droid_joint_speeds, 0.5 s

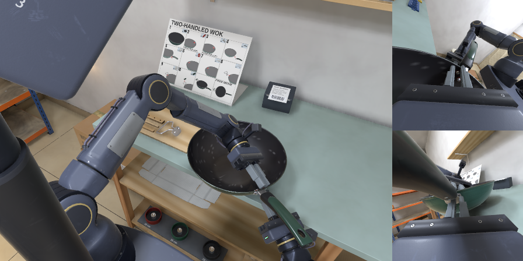R joints 74 81 43 115 61 47 7, 440 -138 66, 59 76 28, 81 -57 -15, 7. L joints -6 71 8 68 45 79 81, 461 -120 89, -51 -83 -23, -80 36 48, 13. Torso joints 526. Base. Camera -65 -205 746, 64 38 -67, 52 -86 0

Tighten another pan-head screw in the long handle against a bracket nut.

[0.00, 0.00, 0.00, 0.00, 0.00, 0.00, 0.00, 0.96, -0.24, -0.14, -0.36, 0.16, 0.24, -0.11, 1.72, 0.91, 0.000, 0.000, 0.000, 0.000]
